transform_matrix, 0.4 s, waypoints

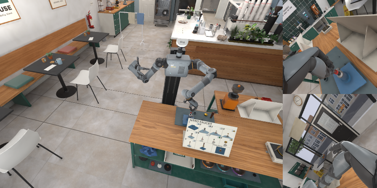R 418 -365 515, 42 91 1, 90 -42 -10, 96, tips 17 -13 122, 29 106 123, 6 107 125, -18 107 121. L 599 148 201, 1 0 -100, -22 -98 0, 0, tips 17 -39 123, 24 -51 124, 6 -52 125, -13 -42 58. Base. Camera 1649 -282 1315, -74 -8 -67, -11 99 0
right matrix: 0.083 0.904 0.418 0.418 -0.050 -0.415 0.908 -0.365 0.995 -0.097 0.011 0.515; gripper: 0.096; thumb: 0.017 -0.013 0.122; index: 0.029 0.106 0.123; middle: 0.006 0.107 0.125; ring: -0.018 0.107 0.121
left matrix: 0.976 -0.217 0.009 0.599 -0.217 -0.976 0.000 0.148 0.009 -0.002 -1.000 0.201; gripper: 0.000; thumb: 0.017 -0.039 0.123; index: 0.024 -0.051 0.124; middle: 0.006 -0.052 0.125; ring: -0.013 -0.042 0.058
base: 0.000 0.000 0.000

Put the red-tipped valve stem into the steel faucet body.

right matrix: 0.083 0.904 0.418 0.417 -0.050 -0.415 0.908 -0.365 0.995 -0.096 0.011 0.515
left matrix: 0.976 -0.218 -0.001 0.599 -0.217 -0.975 0.046 0.147 -0.011 -0.045 -0.999 0.186; thumb: 0.018 -0.044 0.122; index: 0.024 -0.048 0.123; middle: 0.006 -0.048 0.123; ring: -0.013 -0.041 0.059
base: 0.000 0.000 0.001
